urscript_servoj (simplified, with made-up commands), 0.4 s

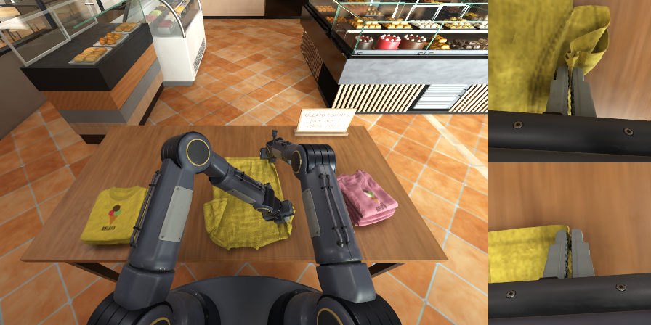R joints -8 79 -14 50 -23 22 22, 755 -133 828, 53 0 -85, 0 -100 0, 4. L joints -20 73 16 96 -79 10 102, 417 -173 826, 11 -48 -87, 1 -87 49, 3. Torso joints 581. Base. Head 0 49. Camera 53 -1 1592, 66 0 -75, 0 -100 0
right: servoj([-0.1446, 1.3854, -0.2390, 0.8717, -0.3960, 0.3901, 0.3908])
right: rq_move(246)
left: servoj([-0.3476, 1.2768, 0.2857, 1.6668, -1.3711, 0.1780, 1.7835])
left: rq_move(248)
set_torso([0.581])
set_base([0.000, 0.000, 0.0000])
set_head([0.0001, 0.8501])

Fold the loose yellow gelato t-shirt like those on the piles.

right: servoj([-0.1849, 1.3832, -0.2802, 0.8813, -0.4043, 0.3909, 0.4248])
right: rq_move(251)
left: servoj([-0.5431, 1.1425, 0.1832, 1.7818, -1.6725, 0.2429, 2.3420])
left: rq_move(255)
set_head([0.0025, 0.8498])
